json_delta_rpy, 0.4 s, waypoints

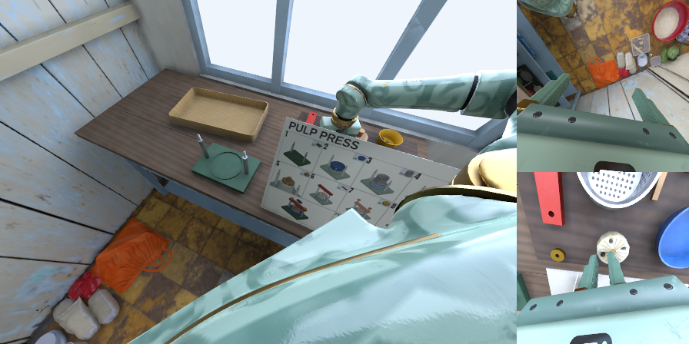R 390 -442 76, -1 0 -100, -52 -86 0, 17. L 326 553 330, 0 0 -100, 0 100 0, 110. Base. Head -28 58. Camera 153 -32 556, 47 -25 -85, -47 -88 0

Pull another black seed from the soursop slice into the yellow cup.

{"right": {"position": {"x": 0.8, "y": 0.5, "z": -25.7}, "rotation": {"roll": 0.1, "pitch": -0.2, "yaw": -4.0}}, "left": {"position": {"x": -0.4, "y": -0.1, "z": 0.2}}, "head": {"pan": 0.1, "tilt": 0.0}}
